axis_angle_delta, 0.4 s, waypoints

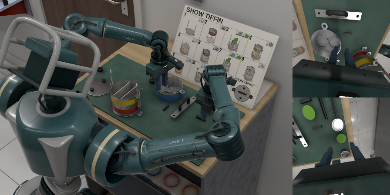R 440 -299 114, 0 -1 -100, 0 -100 1, 55. L 502 -27 97, 0 0 -100, -99 16 0, 22. Base. Camera -457 -809 1177, 55 49 -68, 63 -77 -6

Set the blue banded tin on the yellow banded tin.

right position: 0.1 0.0 -4.5
left position: 0.2 1.3 -4.3
base: 0.0 0.0 0.0
